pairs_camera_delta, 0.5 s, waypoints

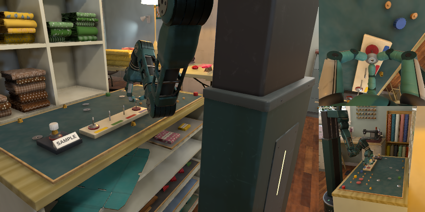R -107 -23 1003, 1 95 32, 67 23 -70, 27, tips 0 -22 136, 19 11 136, -19 11 136. Base. Camera 1145, -1 -95 -32

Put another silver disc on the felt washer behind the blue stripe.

position x=+1 y=+23 z=+7 grip=-15 thumb thumb_x=+0 thumb_y=+4 thumb_z=-2 index index_x=-6 index_y=-5 index_z=-4 middle middle_x=+6 middle_y=-5 middle_z=-5
